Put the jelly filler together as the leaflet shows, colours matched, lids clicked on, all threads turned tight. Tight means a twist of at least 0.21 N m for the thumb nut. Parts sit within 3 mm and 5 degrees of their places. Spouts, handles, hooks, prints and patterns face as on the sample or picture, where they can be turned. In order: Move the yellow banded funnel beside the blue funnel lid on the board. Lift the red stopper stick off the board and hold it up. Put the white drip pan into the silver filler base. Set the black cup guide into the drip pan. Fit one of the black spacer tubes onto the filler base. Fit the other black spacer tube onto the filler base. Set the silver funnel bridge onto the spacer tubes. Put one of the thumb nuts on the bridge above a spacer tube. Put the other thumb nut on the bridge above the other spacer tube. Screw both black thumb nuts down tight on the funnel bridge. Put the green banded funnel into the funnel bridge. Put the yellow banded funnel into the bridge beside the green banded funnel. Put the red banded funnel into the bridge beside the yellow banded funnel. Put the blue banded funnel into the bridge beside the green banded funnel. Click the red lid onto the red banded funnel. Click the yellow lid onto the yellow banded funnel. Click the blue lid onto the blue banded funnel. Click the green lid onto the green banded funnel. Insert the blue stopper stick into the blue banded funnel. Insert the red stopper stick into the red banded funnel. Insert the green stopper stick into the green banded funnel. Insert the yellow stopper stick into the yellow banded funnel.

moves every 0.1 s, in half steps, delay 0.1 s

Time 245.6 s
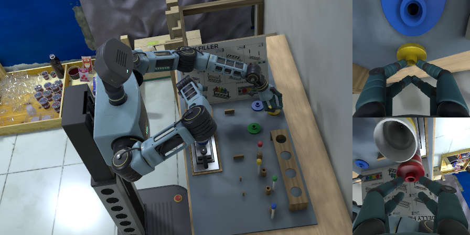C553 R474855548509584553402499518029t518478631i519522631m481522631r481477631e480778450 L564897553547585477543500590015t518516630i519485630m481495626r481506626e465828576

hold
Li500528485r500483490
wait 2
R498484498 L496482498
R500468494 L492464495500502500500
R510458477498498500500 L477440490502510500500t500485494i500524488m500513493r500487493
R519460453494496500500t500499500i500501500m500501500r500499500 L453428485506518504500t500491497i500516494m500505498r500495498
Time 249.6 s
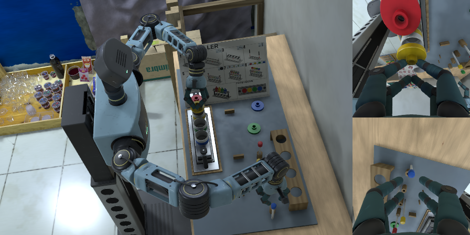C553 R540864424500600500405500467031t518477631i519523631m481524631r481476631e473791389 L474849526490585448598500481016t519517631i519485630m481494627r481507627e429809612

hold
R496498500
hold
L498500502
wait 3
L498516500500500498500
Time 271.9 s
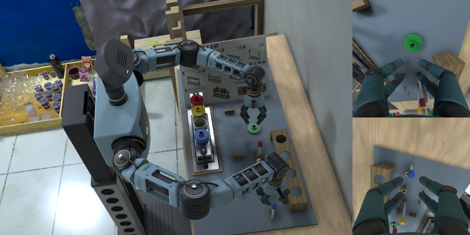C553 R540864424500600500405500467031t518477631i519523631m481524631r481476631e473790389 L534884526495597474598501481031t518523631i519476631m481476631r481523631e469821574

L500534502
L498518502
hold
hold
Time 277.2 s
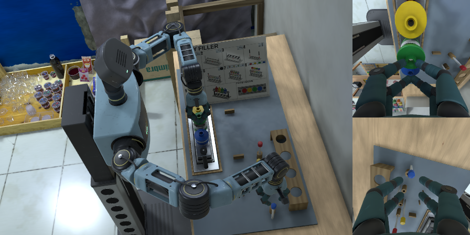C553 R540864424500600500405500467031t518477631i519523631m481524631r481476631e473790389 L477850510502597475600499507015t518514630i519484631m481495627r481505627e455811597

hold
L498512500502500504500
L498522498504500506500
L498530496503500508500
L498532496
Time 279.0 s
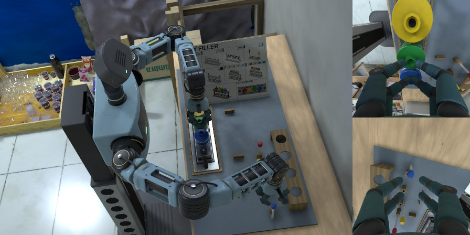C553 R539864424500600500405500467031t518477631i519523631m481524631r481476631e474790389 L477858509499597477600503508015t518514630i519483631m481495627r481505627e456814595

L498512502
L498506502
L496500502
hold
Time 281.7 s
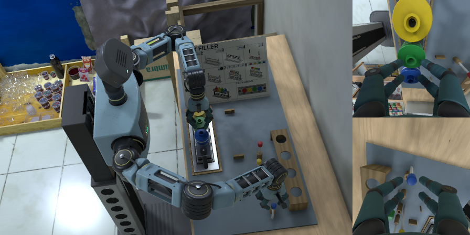C553 R539875425500600500405500467031t518477631i519523631m481524631r481476631e475795391 L477857509498597476600504508026t519522630i519481630m481480630r481519630e456814595

Rt500511500i500489500m500489500r500512500 Lt500497500i500503500m500504500r500497500
Rt500504499i500494499m500494499r500505499 Lt500501501i500497501m500497501r500504501
Rt500505500i500495500m500495500r500505500 Li500498501
Rt500503500i500497500m500497500r500503500 Lr500503501
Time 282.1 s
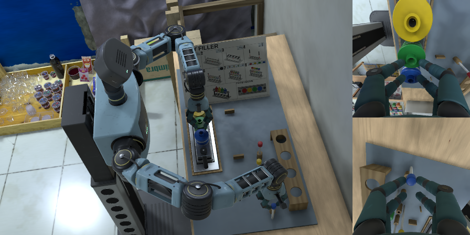C553 R539875425500600500405500467018t518483631i519517631m481517631r481483631e475795391 L477857509498597476600504508028t519523631i519479631m481479631r481522630e456814595

Rt500505499i500494498m500494498r500506498
Rt500507497i500489495m500490496r500510496
Rt500507497i500487495m500490496r500510496
Rt500507497i500487495m500492497r500508497
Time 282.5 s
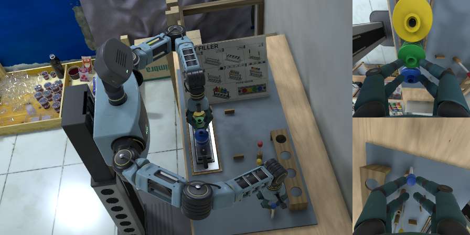C553 R539875425500600500405500467015t518485631i519515631m481508628r481491628e475795391 L477857509498597476600504508029t519523631i519478631m481478631r481523631e456814595

Ri500488496r500504499
hold
Rt500507498m500498499
hold
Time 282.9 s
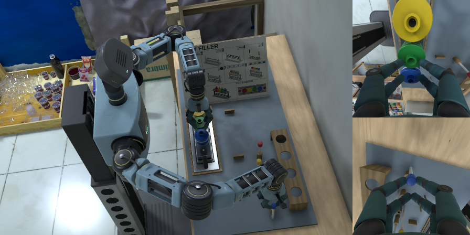C553 R539875425500600500405500467015t518485630i519515631m481507628r481493628e475795391 L477857509498597476600504508029t519523631i519478631m481478631r481523631e456814595

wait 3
R498498502
R498498504
hold
hold
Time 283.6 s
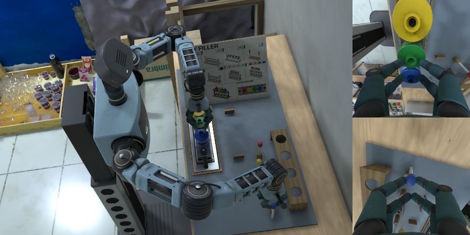C553 R539875425500600500405500467015t518485631i519515631m481507628r481493628e475795391 L477857509498597476600504508029t519523631i519478631m481478631r481523631e456814595

hold
R498496500 L498496502
R498482500t500512495i500482492m500492496r500508496 L498482502
R496462504t500515494i500476489m500486493r500514493 L498466506
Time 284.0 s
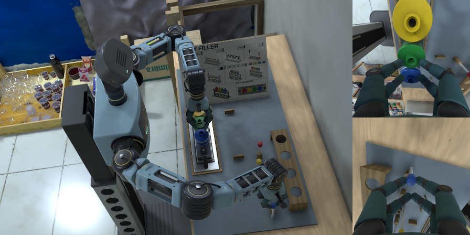C553 R539875425500600500405500467014t518485631i519515631m481506628r481494628e475795391 L477856510498597476600504508029t519523631i519478631m481478631r481523631e456813595

R487434515500502498500 L502458530504492502500
R474412530500504498500t500515494i500475488 L506460561508482503500
R454408557500510500500m500487493r500513493 L514470597514472505500
R436414582500514500500i500476488 L518480623516464507500
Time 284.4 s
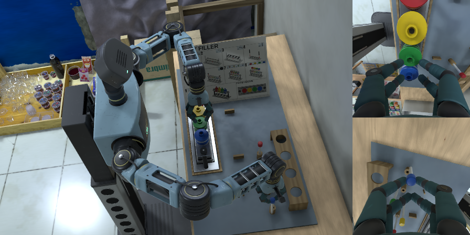C553 R535861430501600501404501470013t518485630i519515631m481505627r481494627e473790389 L478850519499598480598505518029t519523631i519478631m481478631r481523631e453810599

R423426599500518500500e495452510 L521488640518458507500
R417432607500520502500e499454516 L522492648520454505500
R413436608500522502500 L524494652522454503500
R411438608500522502500 L522496650522454503500
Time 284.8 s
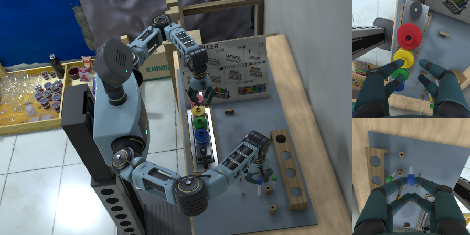C553 R523851447501600500402501481013t518485630i519515631m481505627r481494627e472783390 L482849542499599490591505541029t519523631i519478631m481478631r481523631e440806608

R411438608500520502500 L521496642520456503500
R413438608500520502500 L519496628518460501500
R413438608500520502500 L515496601514468501500
R413438608502522502500 L509496571510476499500
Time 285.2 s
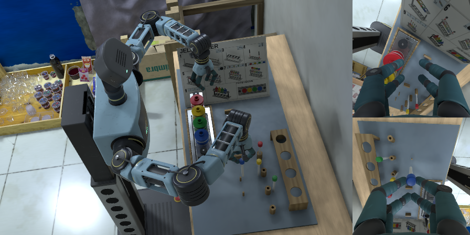C553 R511842462501600499400501490013t518485630i519515631m481505627r481494627e473776396 L485848560499600497582502558029t519523631i519478631m481478631r481523631e429804613

R412438610502522502500e512450565 L505498542
R411438608502522502500
R411438608502520502500 L500500506504498500500
R411438608502520500500
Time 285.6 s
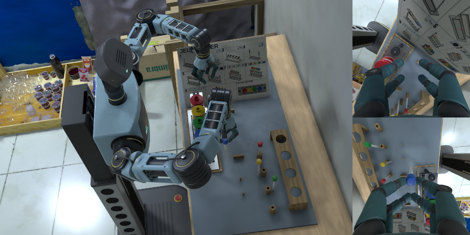C553 R497832479501600500400501502013t518485630i519515631m481505627r481494627e475768406 L486848566500600500578500563029t519523631i519478631m481478631r481523631e427803613

R413438608502520500500
R415440607502520502500 L498498498
R421450597502518502500
R432464584502516502500
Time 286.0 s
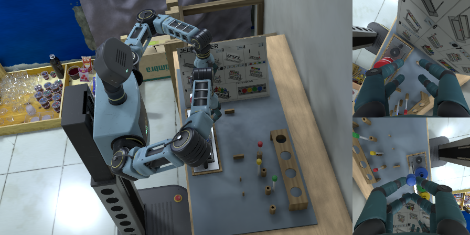C553 R484823496501600500401501513013t518485630i519515631m481505627r481494627e474761420 L486848566499600501578500563029t519523631i519478631m481478631r481523631e427803613

R450490559
R468514534502508500500
R483524515
R492524503
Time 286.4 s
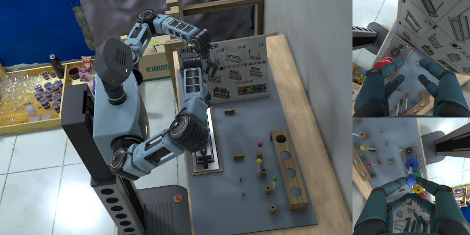C553 R478824503501600500402501518013t518485630i519515631m481505627r481494627e474759427 L486848566499600501578500563029t519523631i519478631m481478631r481523631e427803613

hold
hold
hold
R498500498
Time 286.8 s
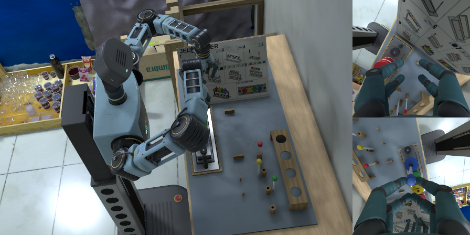C553 R478825504501600500402500518013t518485630i519515631m481505627r481494627e474760427 L486848566499600501578500563029t519523631i519478631m481478631r481523631e427803613

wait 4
R498500496 L498498494
hold
hold
R498498496
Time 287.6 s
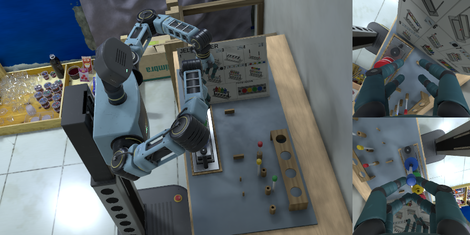C553 R478825503501600500402500518013t518485630i519515631m481505627r481494627e474760427 L486848565499600501578500563029t519523631i519478631m481478631r481523631e428803613

hold
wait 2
R496508496500500502500
R496518494500500504500
R496528494
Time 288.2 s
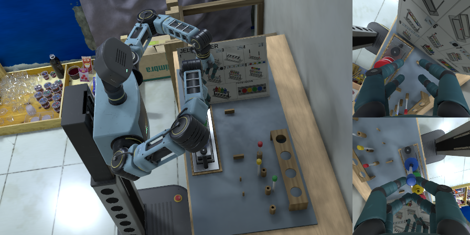C553 R478826503500600500402500518013t518485630i519515631m481505627r481494627e475760427 L486848565499600501578500563029t519523631i519478631m481478631r481523631e428803613

R496530494500500504500
R496524494
R498518496e500502504
Re498500504
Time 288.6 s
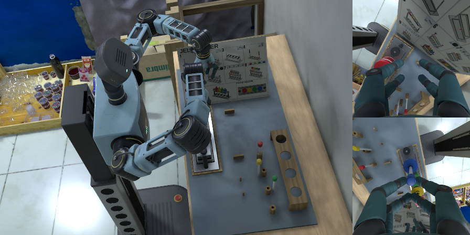C553 R478830503498600500402498518013t518485630i519515631m481505627r481494627e476762427 L486848565499600501578500563029t519523631i519478631m481478631r481523631e428803613

R498504498
hold
hold
R498512498
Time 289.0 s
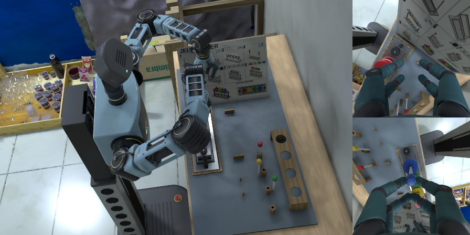C553 R478831503498600500402498518013t518485630i519515631m481505627r481494627e475762427 L486848565499600501578500563029t519523631i519478631m481478631r481523631e428804613

R498526498
R496552496
R498572496
R496584496
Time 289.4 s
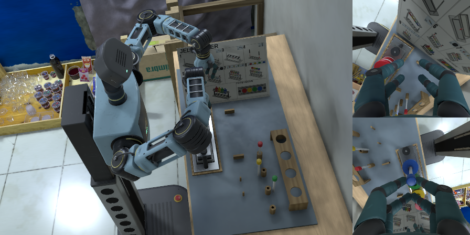C553 R478837503498600500402498518013t518485630i519515631m481505627r481494627e477764428 L486848565499600501578500563029t519523631i519478631m481478631r481523631e428804613

R496584498
R496570498
R496554498
R498536498
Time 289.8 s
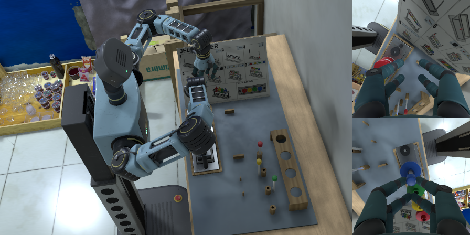C553 R478850503498600500402498518013t518485630i519515631m481505627r481494627e479768431 L486848565499600501578500563029t519523631i519478631m481478631r481523631e428804613

R498524498
hold
hold
hold
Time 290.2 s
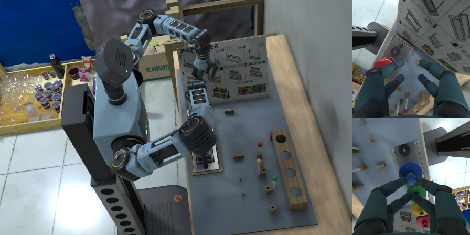C553 R478853503498600500402498518013t518485630i519515631m481505627r481494627e480769431 L486848565499600501578500563029t519523631i519478631m481478631r481523631e428804613

hold
Rt500511496i500481492m500490495r500510495
Rt500504499i500493498m500497499r500503499
Rt500499500i500501500m500501500r500499500
Rt500497500i500503500m500503500r500497500
Rt500495500i500505500m500505500r500495500
Rt500493500i500506500m500511502r500489502
Rt500496500m500512502r500488502
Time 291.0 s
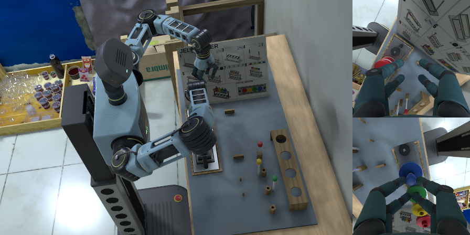C553 R478853503498600500402498518022t518481631i519519631m481510628r481490628e480769431 L486848565499600501578500563029t519523631i519478631m481478631r481523631e428804613

Rm500510502r500490502
R498498496m500507502r500494502 L498498496t500501500i500499500m500498500r500501500
R498484496r500496501 L507500484498500498500
R500466496 L518502467
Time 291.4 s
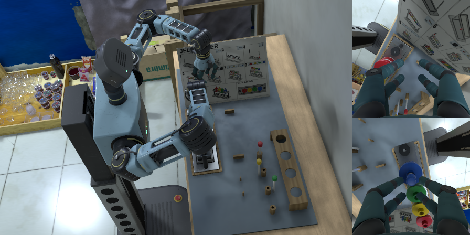C553 R478852502498600500402498518029t518478631i519523631m481521630r481479630e480769431 L486848565499600500578500563030t519523631i519478631m481477631r481523631e428804613

R511448489502498500500 L538504438496502498500i500499500e564506476
R528444476504494500500t500499500m500502500r500498500 L556508410496504496500
R557462452506486500500i500501500 L570510390494504496500
R583488431508480501500 L576510377494504494500
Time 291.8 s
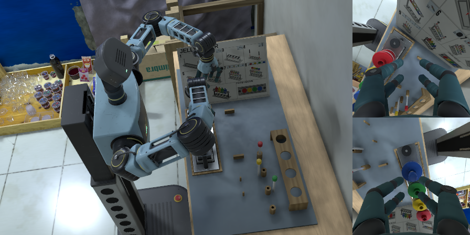C553 R482844500498600502401498516030t518477631i519523631m481523631r481477631e479767425 L494849554501600498579500562031t519524631i519477631m481476631r481524631e440806608

R602508417510476501500 L579510373492504493500
R610518411510476501500 L581510371493504491500
R614522407510474501500 L579512373
R614524407510474499500 L579512373493504491500
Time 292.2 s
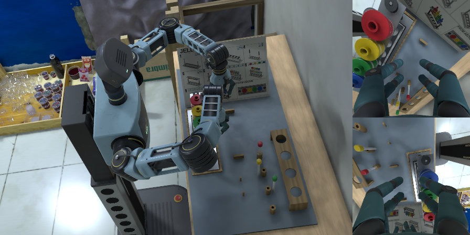C553 R499846487496600507400496502031t518477631i519524631m481524631r481476631e479774412 L507851534503600495580500560031t519524631i519477631m481476631r481524631e457808595

R614524407510474499500 L579512373
R614526407510474499500 L581512373493504491500
R614524407510474497500 L579512373493504491500
R616524408510474497500 L581512375493504491500
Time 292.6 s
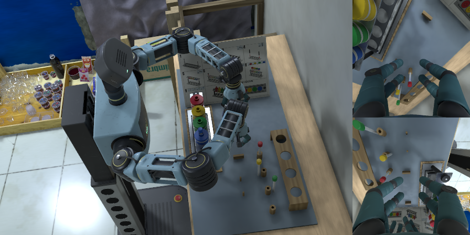C553 R515850475494599512401496489031t518477631i519524631m481524631r481476631e479781403 L519853517506600492581500559031t519524631i519477631m481476631r481524631e469809578

R616524408510474497500e505540488 L579510375493504491500
R614526409510474497500e510540503 L578512377493504491500
R604530419510476495500 L572518389493502491500
R589534430508480495500 L561526404495502492500
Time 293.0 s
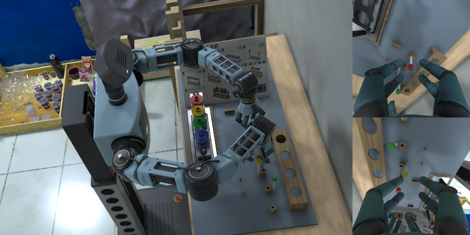C553 R536854459493598518404498473031t518477631i519524631m481524631r481476631e480788402 L533855495509599488582500557031t519524631i519477631m481476631r481524631e476809558

R559540452506486496500 L540534435
R534544474 L523540463
R513538493 L507538486
R502528502 L500528498
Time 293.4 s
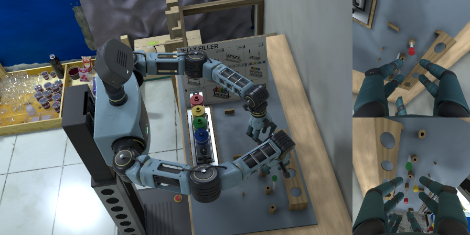C553 R544860452492598521405499467031t518477631i519524631m481524631r481476631e482793404 L539860487511599487583498556031t519524631i519477631m481476631r481524631e477810547

L498516502
R498506502
hold
hold
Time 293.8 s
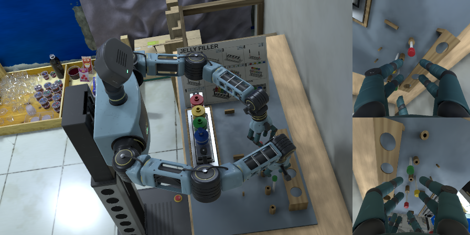C553 R544863453493598520405500467031t518477631i519524631m481524631r481476631e482794404 L539863486512598487583498556031t519524631i519477631m481476631r481524631e477811547

hold
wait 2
R496498504 L496500504
R496498506 L495500508
hold
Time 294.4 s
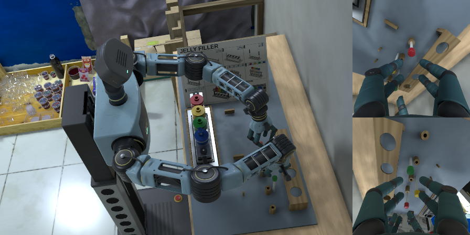C553 R544863453493598520405500467031t518477631i519524631m481524631r481476631e482794404 L539864487512598487583498556031t519524631i519477631m481476631r481524631e477811547

R498496506
hold
hold
R496498502
hold
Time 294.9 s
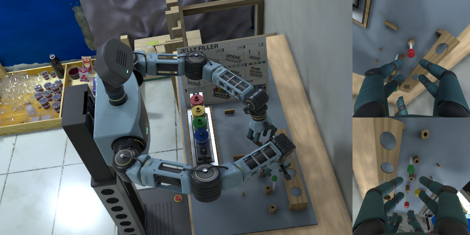C553 R544863453493598520405500467031t518477631i519524631m481524631r481476631e482794404 L539864487512598487583498556031t519524631i519477631m481476631r481524631e477811548

L498500502
L498508502
L498522500
L498538500
L498548500
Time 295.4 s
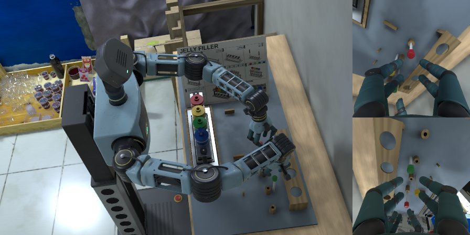C553 R544863453493598520405500467031t518477631i519524631m481524631r481476631e482794404 L539867487511598487583498556031t519524631i519477631m481476631r481524631e477812547

L498546500
L498538502
L496528502
L496518502500500500500
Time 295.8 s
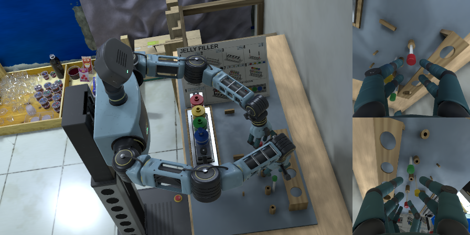C553 R544863453493598520405500467031t518477631i519524631m481524631r481476631e482794404 L539873487511598487583498556031t519524631i519477631m481476631r481524631e476815546

hold
hold
hold
Lt500493500i500507500m500506500r500493500
Lt500488500i500511500m500511500r500488500
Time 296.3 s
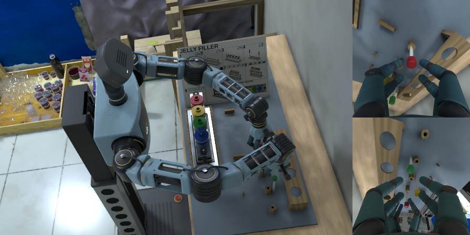C553 R544863453493598520405500467031t518477631i519524631m481524631r481476631e482794404 L539875487511598487583498556031t519524631i519477631m481476631r481524631e476816546

Lt500492500i500508500m500509500r500492500
Lt500497499i500506498m500506499r500494498
Lt500495497i500511496m500508497r500491496
Lt500493497i500512495m500509496r500491496
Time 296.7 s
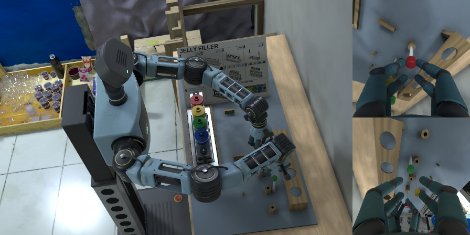C553 R544863453493598520405500467031t518477631i519524631m481524631r481476631e482794404 L539875487511598487583498556016t519516631i519484631m481486630r481514630e476816546

Lt500492497m500508497r500492497
Li500511496
hold
hold
L498484502t500491497i500513495m500504498r500496498
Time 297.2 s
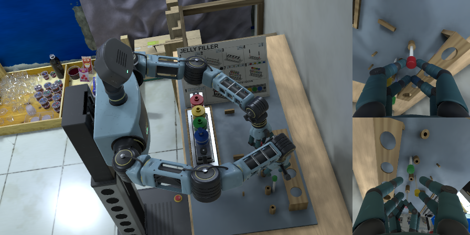C553 R544863453493598520405500467031t518477631i519524631m481524631r481476631e482794404 L539875487511598487583498556015t519515630i519485631m481493628r481506627e476816546

L498464502t500486495i500521491m500511495r500489495
L496434502t500485493i500523489m500513493r500487493
L491410507500502500500t500484494i500524489r500487494
L472404522500512502500m500513494
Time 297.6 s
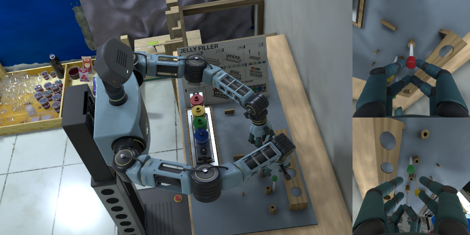C553 R544863453493598520405500467031t518477631i519524631m481524631r481476631e482794404 L539867487511598487583498556013t519514630i519485631m481494627r481505627e477812547

L451410543500522502500t500485494
L426422563502532502500
L411430576502540502500
L400434585502544504500
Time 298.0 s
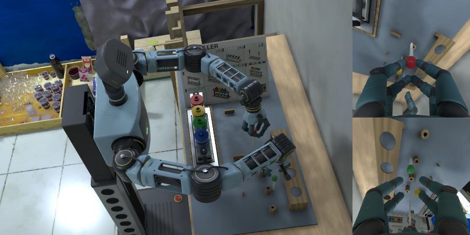C553 R544863453493598520405500467031t518477631i519524631m481524631r481476631e482794404 L530853494509598485590498544013t519514630i519485631m481494628r481505628e476808561

L396436587502546504500
L394438587502546504500
L394438587502546504500
L396438587500546504500
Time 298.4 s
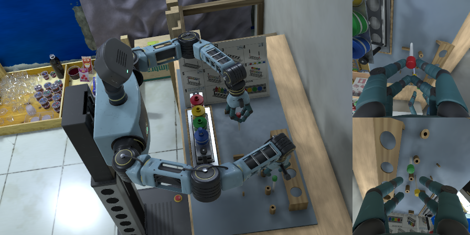C553 R544863453493598520405500467031t518477631i519524631m481524631r481476631e482794404 L514844507505599484598499521013t519514630i519485631m481494628r481505628e470807578

L396438585500546504500
L396438585500548504500
L394440585500548504500
L394438585498548504500
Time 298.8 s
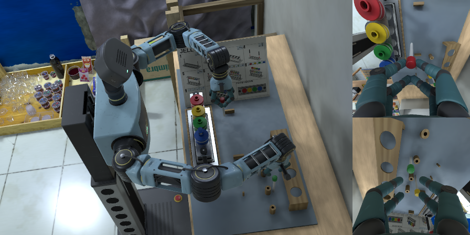C553 R544863454493598520405500467031t518477631i519524631m481524631r481476631e482794404 L496833522499598483600499493013t519514630i519485631m481494628r481505628e461804592

L396440585498546504500
L396440585498546504500
L400442583498544504500
L409452574498540504500
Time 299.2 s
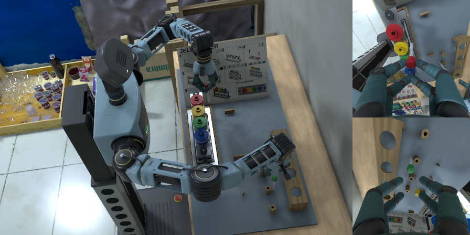C553 R544863454493598520405500467031t518477631i519524631m481524631r481476631e482794404 L482824534495598482596499472013t519514630i519485631m481494628r481505628e448802603

L424466561498534504500
L447494541498524504500
L468516524498516502500
L483526511
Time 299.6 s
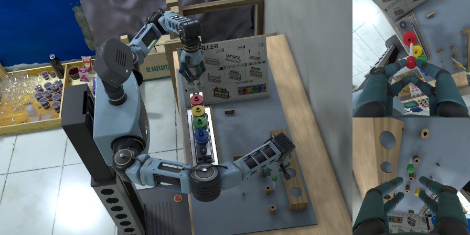C553 R544863454493598520405500467031t518477631i519524631m481524631r481476631e482794405 L472822542491598481590500457013t519514630i519485631m481494628r481505628e439801609

L492522503
hold
hold
hold
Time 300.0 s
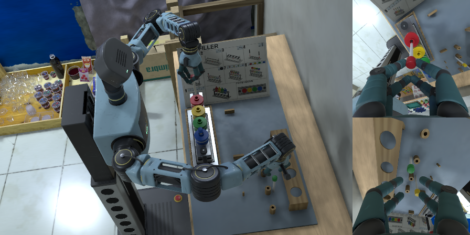C553 R544863454493598520405500467031t518477631i519524631m481524631r481476631e482794405 L471824542491598481590500456013t519514630i519485631m481494628r481505628e437802610

L498500500
L498500500
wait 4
L498500496
hold
hold
